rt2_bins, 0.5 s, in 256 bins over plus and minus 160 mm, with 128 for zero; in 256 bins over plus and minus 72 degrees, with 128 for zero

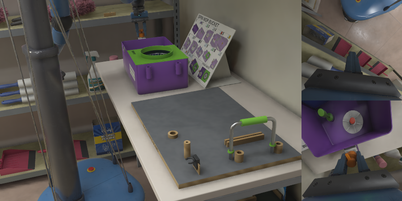R 527 178 972, 1 -7 -100, -84 55 -5, 31. L 73 431 671, 0 0 -100, -100 -3 0, 0. Base. Camera -602 -1447 1487, 53 74 -43, 80 -60 -6

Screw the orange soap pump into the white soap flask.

0 128 127 130 135 131 128 254 128 128 128 128 128 128 255 128 128 128
